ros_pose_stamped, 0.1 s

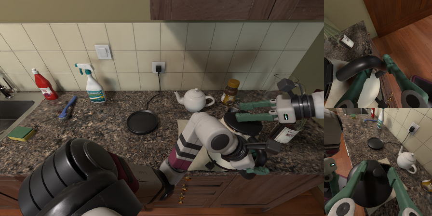R 540 102 285, -18 82 -54, 98 19 -5, 52. L 454 -6 203, 53 -58 -61, -78 -62 -9, 25. Camera 113 60 595, 53 53 -66, 70 -71 0
right_pose: {position: {x: 0.5395, y: 0.1019, z: 0.2846}, orientation: {x: -0.568, y: -0.671, z: -0.288, w: 0.381}}
right_gripper: {position: 0.0520}
left_pose: {position: {x: 0.4541, y: -0.0064, z: 0.2035}, orientation: {x: 0.799, y: -0.410, z: 0.412, w: 0.155}}
left_gripper: {position: 0.0248}

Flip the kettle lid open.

right_pose: {position: {x: 0.5371, y: 0.1019, z: 0.2853}, orientation: {x: -0.563, y: -0.673, z: -0.290, w: 0.382}}
right_gripper: {position: 0.0120}
left_pose: {position: {x: 0.4517, y: -0.0051, z: 0.2082}, orientation: {x: 0.794, y: -0.421, z: 0.418, w: 0.132}}
left_gripper: {position: 0.0005}
